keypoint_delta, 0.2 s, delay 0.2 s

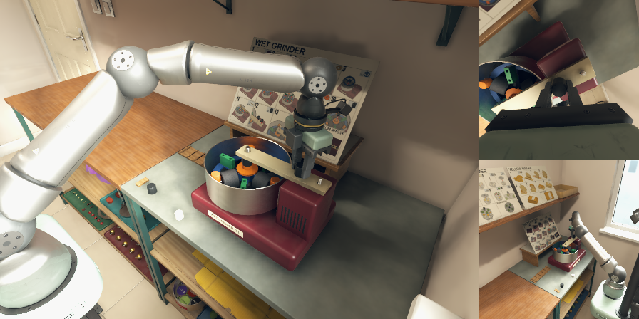R 147 421 521, 0 100 0, 44 0 -90, 29. Base. Camera 1494, 0 60 80, 100 0 0

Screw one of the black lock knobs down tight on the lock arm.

R500500501496500509505500491 B500500500
